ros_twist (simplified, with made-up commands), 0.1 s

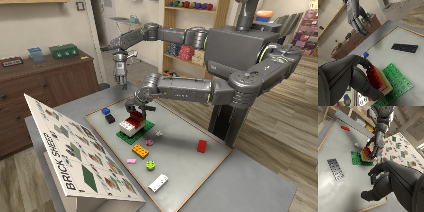R 539 -296 139, 0 -1 -100, 54 84 0, 44, tips 13 11 105, 20 68 105, 5 68 105, -8 34 56, -18 33 50. L 589 -108 94, 0 0 -100, -22 98 0, 73, tips 12 4 104, 20 -82 105, 5 -82 105, -8 -34 50, -18 -33 44. Base. Camera 864 376 535, -52 -62 -59, -77 63 1

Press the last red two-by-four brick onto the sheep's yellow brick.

right_twist: {linear: {x: 0.000, y: 0.000, z: 0.000}, angular: {x: 0.00, y: 0.00, z: 0.00}}
right_gripper: {position: 0.044}
right_thumb: {thumb_x: 0.000, thumb_y: 0.000, thumb_z: 0.000}
right_index: {index_x: 0.000, index_y: 0.000, index_z: 0.000}
right_middle: {middle_x: 0.000, middle_y: 0.000, middle_z: 0.000}
right_ring: {ring_x: 0.000, ring_y: 0.000, ring_z: 0.000}
right_little: {little_x: 0.000, little_y: 0.000, little_z: 0.000}
left_twist: {linear: {x: 0.003, y: -0.010, z: 0.052}, angular: {x: 0.00, y: 0.00, z: 0.00}}
left_gripper: {position: 0.068}
left_thumb: {thumb_x: 0.000, thumb_y: -0.046, thumb_z: 0.000}
left_index: {index_x: 0.001, index_y: 0.045, index_z: 0.001}
left_middle: {middle_x: 0.000, middle_y: 0.028, middle_z: 0.000}
left_ring: {ring_x: 0.001, ring_y: 0.005, ring_z: 0.037}
left_little: {little_x: -0.008, little_y: -0.001, little_z: 0.031}
cmd_vel: {linear: {x: 0.000, y: 0.000}, angular: {z: 0.00}}
